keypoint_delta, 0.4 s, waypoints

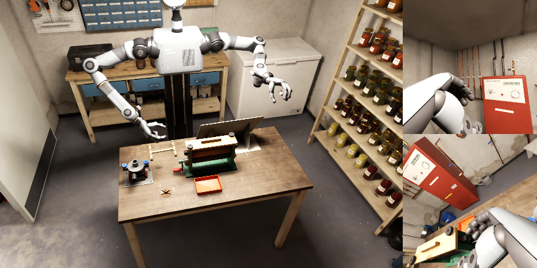R -207 990 1129, 94 28 21, 6 48 -88, 44, tips 17 16 123, 26 77 125, 6 78 124, -13 40 66. L 396 738 1099, 5 58 -81, -73 58 37, 42, tips 17 -17 123, 26 -76 125, 6 -76 125, -13 -41 67. Base. Camera 1288, 1 66 75, 100 -1 0

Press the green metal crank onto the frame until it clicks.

R500501499500501497500496505t500500500i500500500m500500500r500500499 L500500500496504502502498498t500500500m500500500r500500500 B500500500
